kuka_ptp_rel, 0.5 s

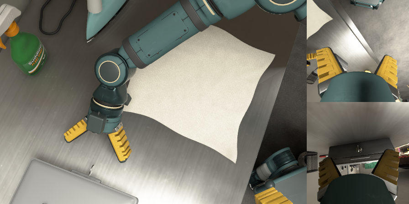R joints 43 51 28 75 15 39 -91, 696 -348 64, 52 56 -64, -73 68 0, 87. L joints -37 28 0 96 -17 69 45, 461 -57 255, 0 0 -100, 0 100 0, 87. Torso joints 118. Camera 633 -138 866, -11 -31 -94, -92 38 -2

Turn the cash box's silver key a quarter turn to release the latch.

R: PTP_REL {A1 -2.73, A2 4.13, A3 -0.76, A4 -2.92, A5 -0.70, A6 -1.87, A7 0.51}
R: GRIP(33.2)
L: PTP_REL {A1 -0.05, A2 -0.05, A3 0.01, A4 0.06, A5 -0.01, A6 -0.01, A7 0.06}
